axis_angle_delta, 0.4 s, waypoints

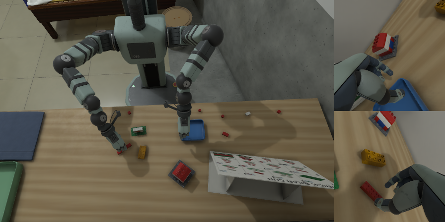R 627 -97 43, 4 3 -100, 82 58 5, 16, tips 13 19 105, 13 59 105, 5 37 63, -9 34 56. L 579 195 63, 6 0 -100, -100 -1 -6, 21, tips 12 -16 104, 13 -63 105, 6 -36 62, -8 -34 55. Base. Camera 911 158 1037, -42 -3 -91, 2 100 -4

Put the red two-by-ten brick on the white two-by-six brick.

right position: 0.7 -0.2 -3.1; rotation: -0.05 0.15 -0.99 0.5; gripper: 1.6; thumb: 0.0 0.0 0.0; index: 0.0 0.0 0.0; middle: 0.0 0.0 0.0; ring: 0.0 -0.1 0.0
left position: 0.0 0.0 0.0; gripper: 2.1; index: 0.0 -0.1 0.0; middle: 0.0 0.0 0.0; ring: 0.0 0.0 0.0
base: 0.0 0.0 0.0
